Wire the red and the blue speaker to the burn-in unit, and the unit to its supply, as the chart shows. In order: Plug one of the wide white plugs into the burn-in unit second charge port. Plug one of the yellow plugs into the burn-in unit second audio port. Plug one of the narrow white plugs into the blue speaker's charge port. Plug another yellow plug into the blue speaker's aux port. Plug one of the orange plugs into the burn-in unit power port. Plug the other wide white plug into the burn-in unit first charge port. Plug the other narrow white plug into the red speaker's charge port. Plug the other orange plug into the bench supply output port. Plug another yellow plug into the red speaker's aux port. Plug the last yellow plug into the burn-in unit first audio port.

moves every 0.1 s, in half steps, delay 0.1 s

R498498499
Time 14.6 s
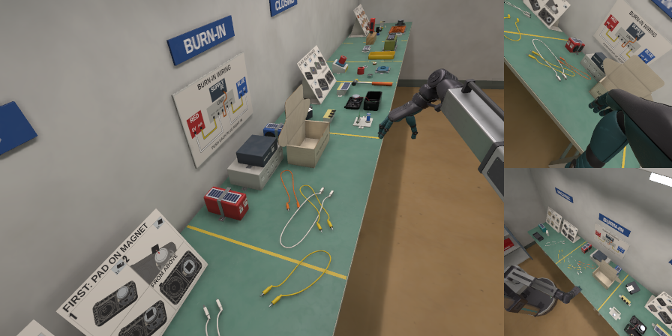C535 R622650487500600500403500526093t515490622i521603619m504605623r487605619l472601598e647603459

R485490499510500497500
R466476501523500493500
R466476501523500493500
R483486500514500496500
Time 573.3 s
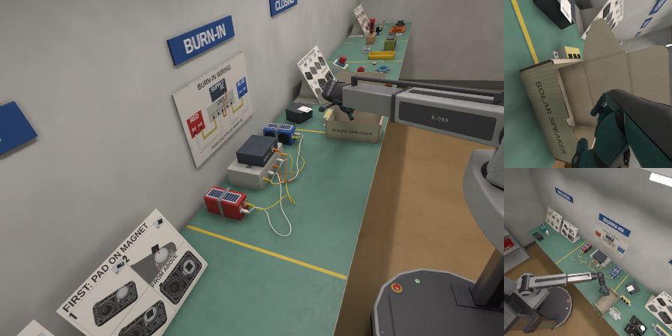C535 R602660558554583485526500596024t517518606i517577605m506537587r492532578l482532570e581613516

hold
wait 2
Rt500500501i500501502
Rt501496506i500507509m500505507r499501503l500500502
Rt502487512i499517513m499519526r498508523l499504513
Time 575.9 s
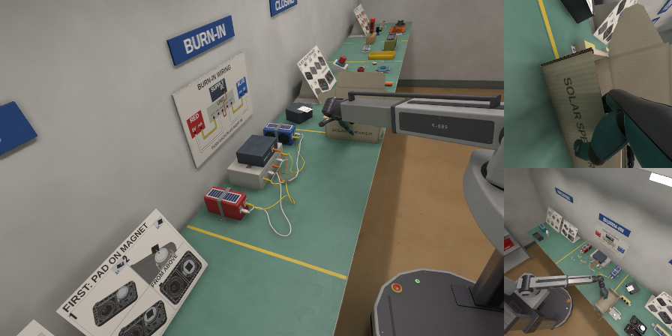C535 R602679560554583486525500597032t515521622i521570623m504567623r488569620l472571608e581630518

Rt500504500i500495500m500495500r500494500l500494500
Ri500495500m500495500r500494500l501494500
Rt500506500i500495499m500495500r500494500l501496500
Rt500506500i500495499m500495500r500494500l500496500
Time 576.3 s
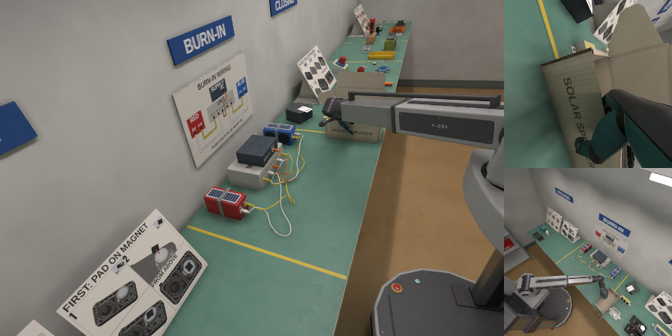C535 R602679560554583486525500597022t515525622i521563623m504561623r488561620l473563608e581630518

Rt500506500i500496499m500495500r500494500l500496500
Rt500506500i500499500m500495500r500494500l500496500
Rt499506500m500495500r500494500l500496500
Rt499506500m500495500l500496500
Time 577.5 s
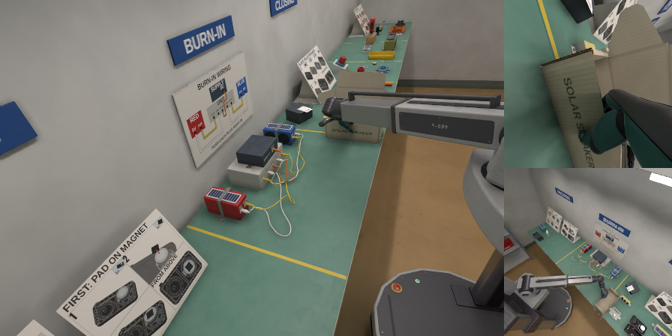C535 R602679560554583486525500597001t515538622i521556621m504553623r488552620l472554607e581630518

Rt505535481i499485495m500490495
Rt507542471i499477490m501485492
Rt507539472m502484491r501493497
Rt507539472i499476489r502491496l500499500
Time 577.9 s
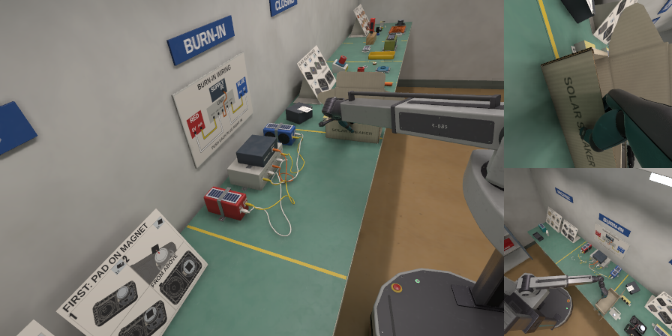C535 R602679560554583486525500597000t515543621i520556621m503553623r487551620l472552607e581630518

Rt507539473m502483491
Rt506539473m502484491r501493497
hold
hold
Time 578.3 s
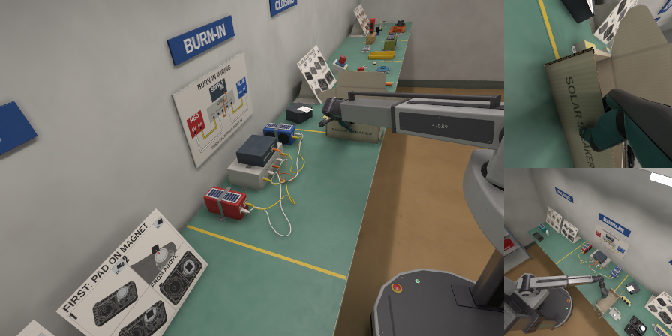C535 R602679560554583486525500597000t516543622i520556621m504552623r487548619l472551606e581630518

R496492494501496498500
R494484487501492498500r501496498
R489488475500484500500
R486494466500476500500
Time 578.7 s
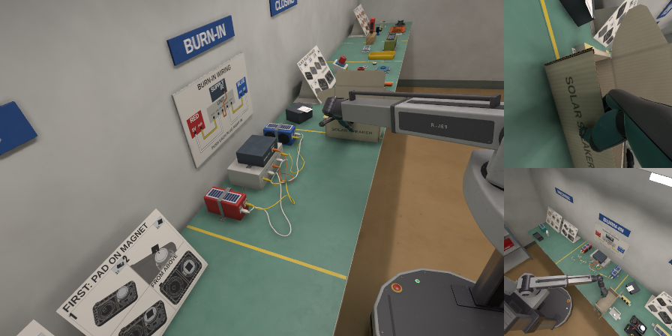C535 R601677558555583489518500598000t516543622i520556621m504552623r487548619l472551606e582628513

R483498456501472498500
R482500454503470499500t505539473r502494497
R480500453502468501500
R482498454500466500500
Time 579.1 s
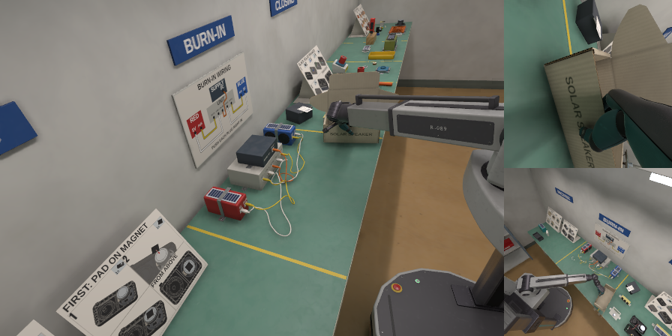C535 R597677549557582503496500600000t516543622i520556621m504552623r488548619l472551606e585628499

R484500454500466500500
R483500456500468500500
R483500458500468500500
R482498460500466500500
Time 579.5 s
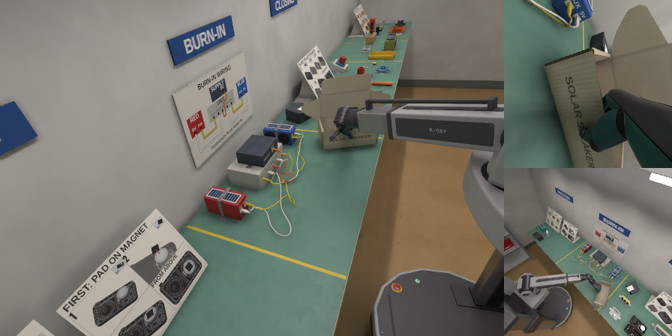C535 R594677541555582515474500597000t516543622i520556621m504552623r488548619l472551606e588627488

R486498468499466502500
R488500475499468502500
R489500482500468500500
R490500486502468501500t504539474r501495498
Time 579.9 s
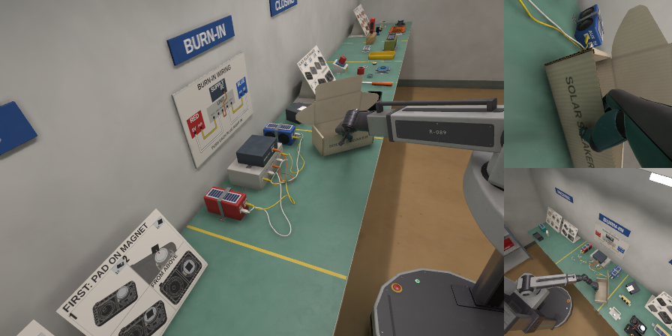C535 R591677535549582528451500587000t516543622i520556621m504552623r488548619l472551606e594626478

R491500489500468500500
R491500489500466500500
R491500490499466502500
R490500492499468502500
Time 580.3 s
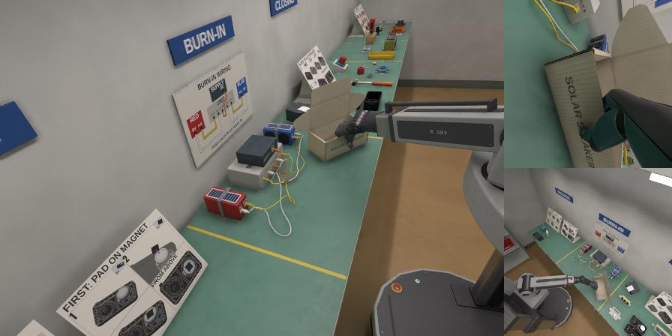C535 R589677532541582539430500572000t516543622i520556621m504552623r488549620l472551606e600626474

R489500494500468500500
R489500494500466500500
R489500496499466502500
R488500498499468502500
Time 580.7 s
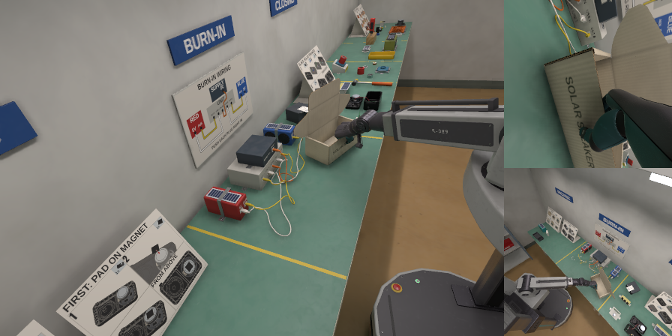C535 R586677531529582549413501550000t516543622i520556621m504552623r488549620l472551606e608626474

R486500504500468500500
R485502507500466500500
R484506509499468502500t503538474m501483490
R484508509499470502500
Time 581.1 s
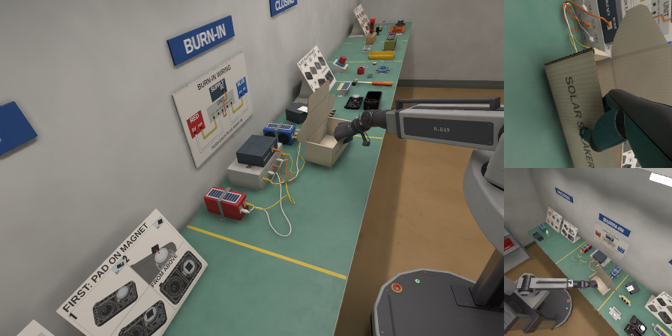C535 R583678532516582554404500528000t516543622i520556621m504552623r488549620l472551606e611626479

R484508509500476500500
R484506509500482500500
R480502508500488500500
R476500509
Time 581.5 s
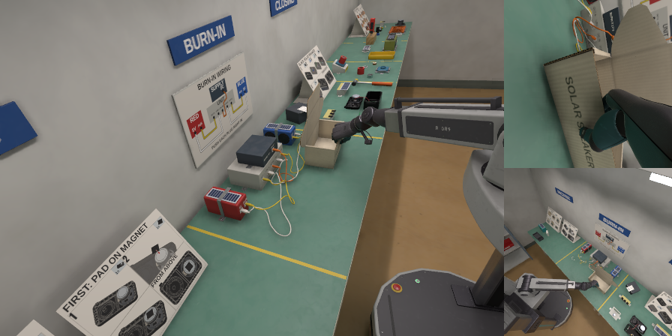C535 R579679535508582556401501514000t516543622i520556621m505552623r488549620l472551606e612628484

R474500508499498502500
R471500509
R471500509
R473500510
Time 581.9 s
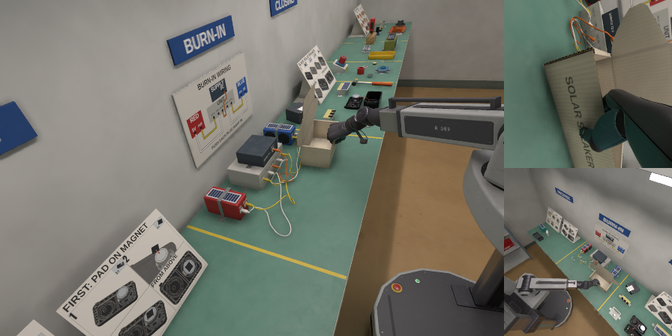C535 R574679537507583556401500513000t516543622i520556621m505552623r488549620l472551606e607628486

R473498510502498501500
R474498508t503538475i499476489r500494497
R484500505
hold
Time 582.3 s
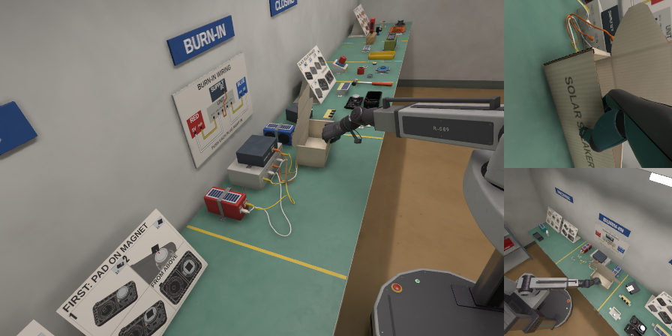C535 R569679538507582556401500512000t516542622i521556621m505552623r487549619l472551606e604628488

Ri498477489r502495498
hold
hold
hold
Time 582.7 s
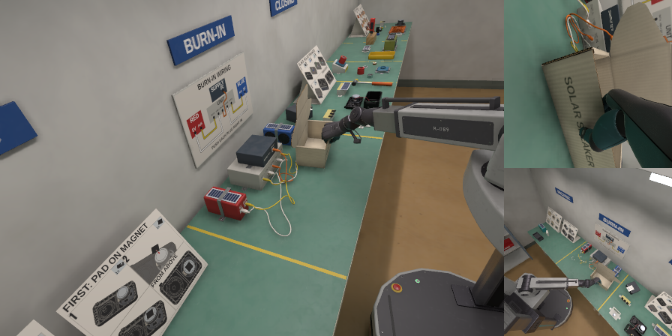C535 R569679538507582556401500512000t516542622i521556621m505552623r488549620l472551606e604628488

hold
Rt500521490i499488496m500491496r500497499
Rt499500500i500499500m500499500r499500500
Rt500499500i500501500m500501500r500501500l500501500
hold
Rt500501499i500501500m500501499r500501500l500502500
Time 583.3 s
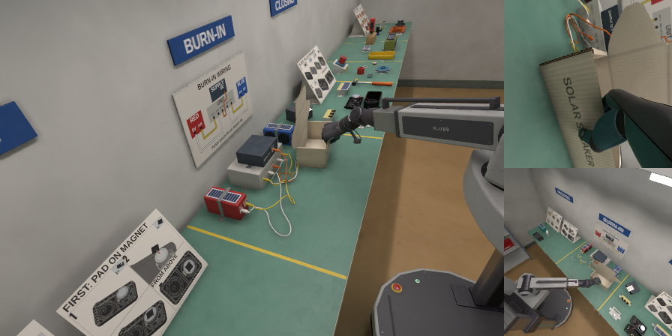C535 R569679538507582556401500512001t516539623i522557622m505554624r487551620l472552607e604628488

Rt500500499i500501500m500501499r500501500l500502500
Rt500496499i500505501m501505499r501506500l500505501
Rt499491499i500509501m500509500r501509500l500511501
Rt499489500i500512501m500511500r500512500l500514501
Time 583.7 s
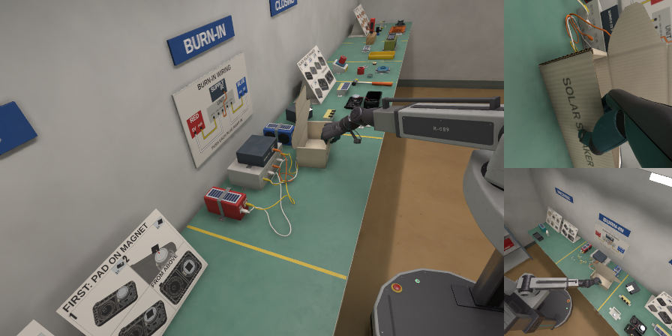C535 R569679538507582556401500512010t516536622i522562623m505559623r488556620l472558608e604628488

Rt499490500i500511500m499510500r500512499l500512500
Ri499506500r499509499l501507500
Rt500498500i499501500l501504500
hold
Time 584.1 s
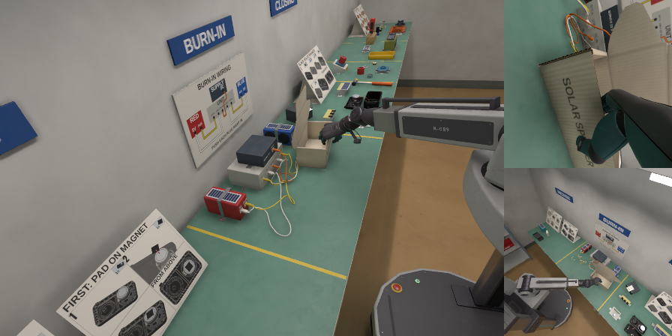C535 R569679538507582556401500512029t515526622i521572623m504568623r487568619l473570608e604628488

Ri500498500
R498496499t500499500i500499500m500502500r500502500l500502500
R498486499
R498470499t500497500i500502500m500503500r500503500l500503500
R498456499
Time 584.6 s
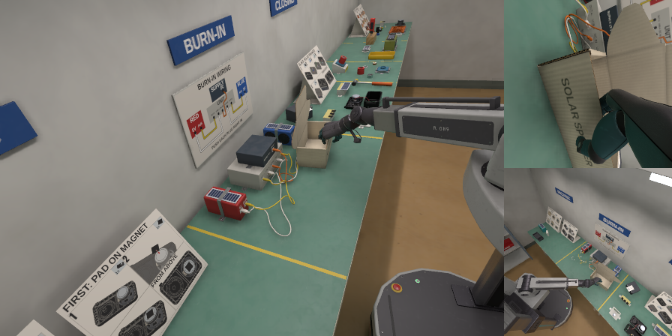C535 R569677538506582556401500512029t515526622i521570623m504570623r487571619l473572608e604626488

R498440499t500496500i500503500m500503500r500503500l500503500
R498428499i500503500r500503500l500503500
R503422499t500497500m500503500l500503500
R510420495t501496500i500504500m500504500r500504500l500504499
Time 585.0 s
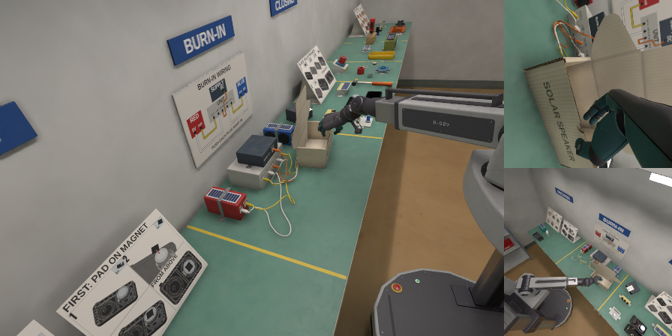C535 R569665538507582556401500512036t514522622i521573623m504573623r487574619l473575608e604617487

R524422487i500503500m500503500r500503500
R539428479t500494500i500505500m500505500r500505500l500505499
R551436473t500497500i500502500m500502500r500502500l500502500
R564446469t500495501i500504500m500504500r500504500l500504499
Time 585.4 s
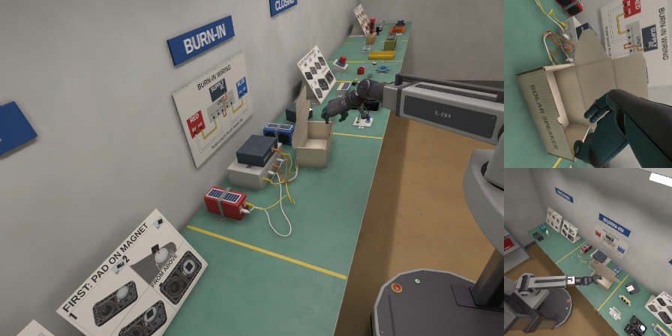C535 R576647535506582556401500512046t515517622i521578623m504578623r487579619l473580607e612600482

R561462470t500497500
R537482483498500499500t500495500i500506500m500506500r500506500l500505499
Rt500496500l500504499
hold
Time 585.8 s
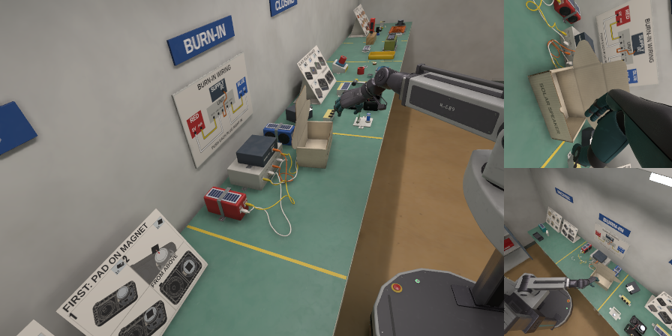C535 R587640530506583556401499512056t515512622i521583623m504583623r487583619l473585606e619596478

hold
Rt500499500
hold
hold
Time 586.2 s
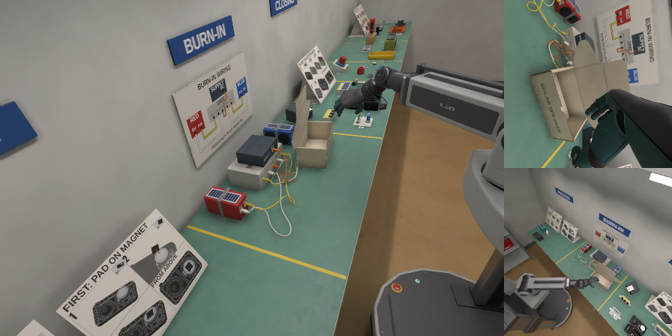C535 R586640530506583556401500512060t515510622i521585623m504585623r487585619l472586605e619596478

hold
hold
hold
hold
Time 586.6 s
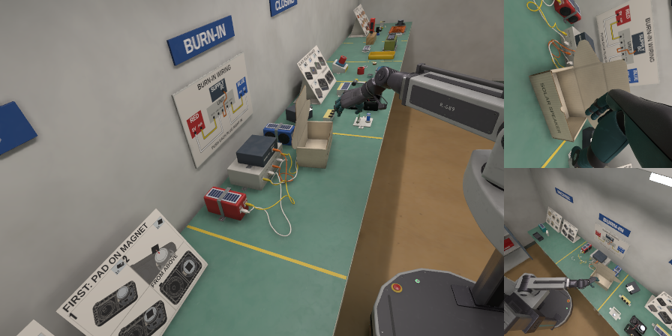C535 R586640530506583556401500512060t515510622i521585623m504585623r487585619l472586605e619596478

hold
hold
hold
hold
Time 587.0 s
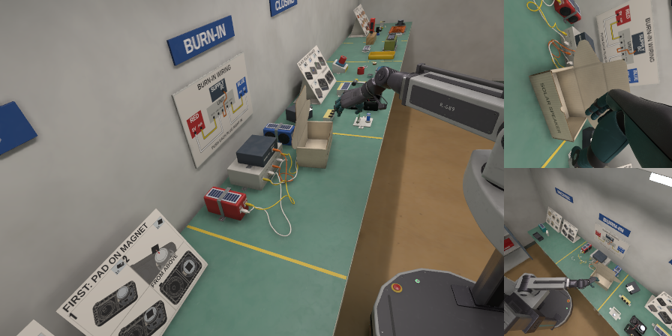C535 R586640530506583556401500512060t515510622i521585623m504585623r487585619l472586605e619596478

done
